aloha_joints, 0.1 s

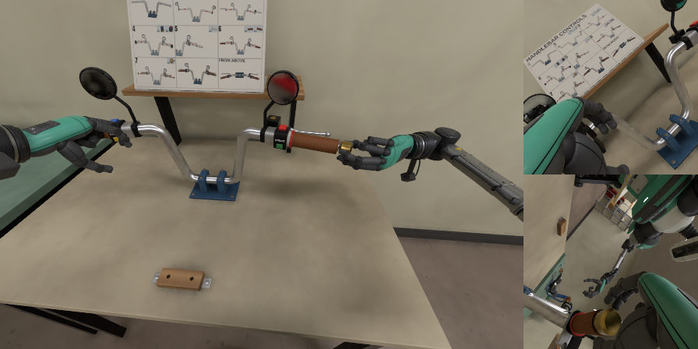R joints 63 48 -51 63 -25 93 3, 552 -186 253, 44 90 -3, -90 44 4, 45, tips 15 17 124, 24 77 126, 7 77 125, -10 40 65, -21 39 59. L joints 72 109 -67 126 99 -20 -3, 475 351 277, 44 -16 -88, -83 30 -47, 51, tips 15 -14 125, 24 -79 126, 6 -80 125, -10 -40 66, -21 -40 60. Torso joints 246. Base. Head 3 34. Camera 142 5 525, 75 4 -66, 5 -100 -1
[1.265, 1.901, -1.163, 2.207, 1.729, -0.352, -0.054, 0.53, 0.015, -0.014, 0.125, 0.024, -0.079, 0.126, 0.006, -0.080, 0.125, -0.010, -0.040, 0.066, -0.021, -0.040, 0.060, 1.095, 0.835, -0.883, 1.101, -0.440, 1.632, 0.058, 0.47, 0.015, 0.017, 0.124, 0.024, 0.077, 0.126, 0.007, 0.077, 0.125, -0.010, 0.040, 0.065, -0.021, 0.039, 0.059, 0.246, 0.000, 0.000, 0.000, 0.050, 0.601]

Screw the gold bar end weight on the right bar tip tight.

[1.265, 1.902, -1.163, 2.208, 1.729, -0.352, -0.054, 0.53, 0.016, -0.014, 0.125, 0.024, -0.080, 0.126, 0.006, -0.081, 0.125, -0.010, -0.040, 0.066, -0.021, -0.040, 0.060, 1.081, 0.906, -0.842, 1.246, -0.637, 1.544, -0.302, 0.48, 0.015, 0.016, 0.124, 0.023, 0.078, 0.126, 0.007, 0.077, 0.125, -0.010, 0.040, 0.065, -0.021, 0.039, 0.059, 0.246, 0.000, 0.000, 0.000, 0.050, 0.601]
